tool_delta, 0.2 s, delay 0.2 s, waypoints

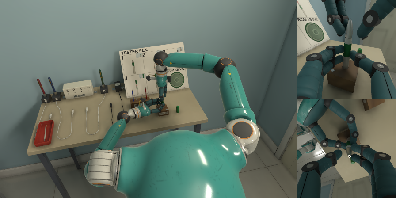R 34 737 941, 1 100 0, 17 0 99, 17, tips 0 -18 145, 12 17 147, -12 17 147. L 27 792 946, 87 5 50, 50 0 -87, 8, tips 0 13 145, 12 -11 147, -12 -12 146. Base. Camera 863, -4 62 78, 100 6 0

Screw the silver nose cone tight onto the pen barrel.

R497502499500500403501t500500500i500500500m500501501 L500501500501500500492t500486494i500513495m500510496 B500501500
